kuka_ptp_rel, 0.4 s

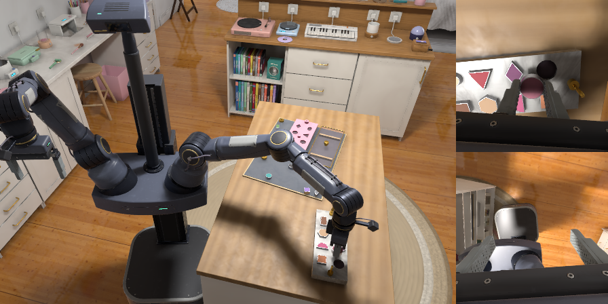R joints -12 10 14 67 -22 110 20, 397 -203 1284, 0 0 -100, 0 -100 0, 110. L joints -111 -55 -113 44 -69 88 35, 437 679 953, 2 5 -100, 91 -42 0, 33. Torso joints 531. Base. Camera 1144 317 1983, -76 1 -65, 2 100 -1

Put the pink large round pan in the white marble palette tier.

R: PTP_REL {A1 -0.02, A2 -0.09, A3 0.02, A4 0.09, A5 0.01, A6 0.00, A7 0.04}
L: PTP_REL {A1 -5.92, A2 -3.62, A3 -1.69, A4 -8.84, A5 -2.16, A6 0.83, A7 -3.28}
L: GRIP(0.3)
